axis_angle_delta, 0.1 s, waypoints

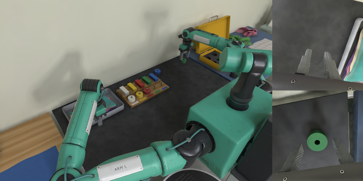R 736 -519 892, 0 1 -100, -1 -100 -1, 63. L 460 399 1015, 1 0 -100, 100 0 1, 26. Base. Camera -149 629 1748, 60 -45 -65, -60 -80 0

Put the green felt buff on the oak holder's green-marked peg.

right position: 0.0 0.0 -1.5
left position: 0.0 0.0 0.0; rotation: 0.07 -0.91 -0.40 0.1
base: 0.0 0.0 0.0
